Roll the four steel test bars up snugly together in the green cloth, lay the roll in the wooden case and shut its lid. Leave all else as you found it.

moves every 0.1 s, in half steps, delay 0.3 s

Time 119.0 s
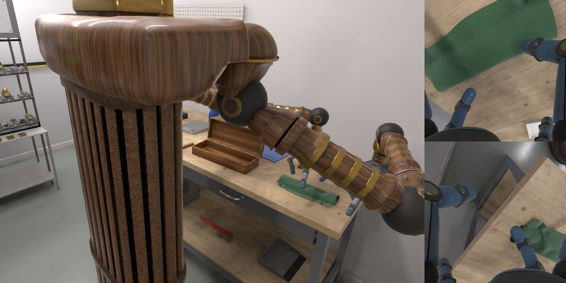C524 R654657471500600500443500582084t500448679i646500658m500552679r354500658e610595377 L616664533500600500408500540104t500561679i646500657m500438679r354500658e518592569

R482504538499532498500 L472500516500446500500t500496500m500504500r499500499
R482504538500532500500 L473500518500444500500t500493499i499500500m500510498r500500501
R482506538500534500500e504514537 L472500516501444502500t500483495i499500501m500524493r504500504e482518504
R481506536500534500500 L472498516501446502500t500501501i503500497m500499501r499500500e483514506
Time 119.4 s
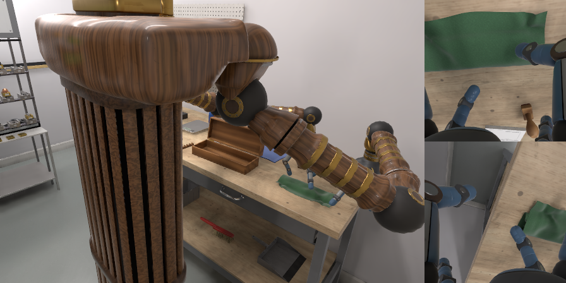C524 R651659480500600500466500594084t500448679i646500658m500552679r354500658e611599384 L611664537500600500400500499084t500552678i645500658m500448678r356500659e512597572

R481506536500532500500 L474498516500446500500i503500497r498500498
R481504536500532500500 L472500516500446500500t500510503i505500496
R482504538501534497500 L474500516500448500500i503500497
R482504538501534497500 L474500516500452500500r497500497
